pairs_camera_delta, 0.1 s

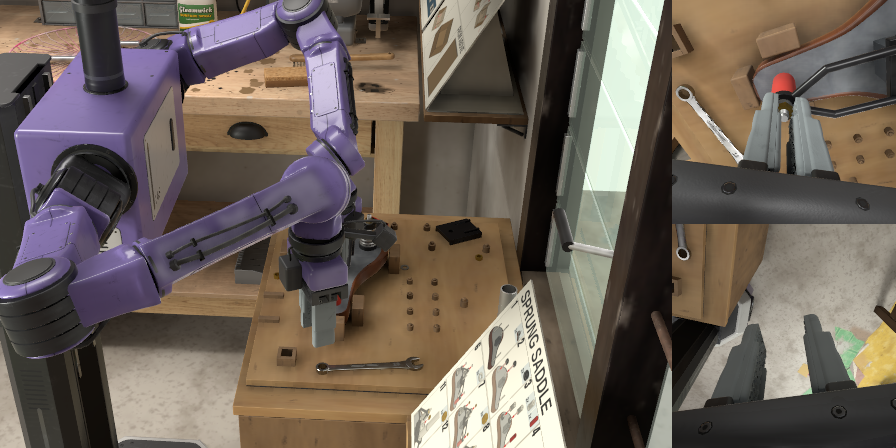R -24 135 1209, 0 85 53, 36 50 -79, 34. L -2 74 1523, -1 85 53, 51 -45 73, 12. Base. Camera 1793, 1 -85 -53

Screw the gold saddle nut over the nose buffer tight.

R: position x=+0 y=+0 z=+0 | L: position x=+0 y=+0 z=+0 rotation rx=+0.0 ry=+0.8 rz=+0.5 grip=-12 | base forward=+0 left=+0 turn_left=+0.0
